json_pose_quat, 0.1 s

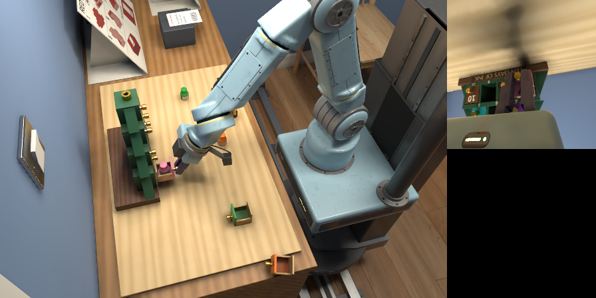R 515 49 868, 46 -2 -89, 5 100 0, 11. Camera 552 618 1678, -16 -59 -79, -97 25 0
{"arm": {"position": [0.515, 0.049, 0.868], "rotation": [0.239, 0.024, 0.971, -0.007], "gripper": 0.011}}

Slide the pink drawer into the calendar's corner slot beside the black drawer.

{"arm": {"position": [0.520, 0.049, 0.868], "gripper": 0.000}}
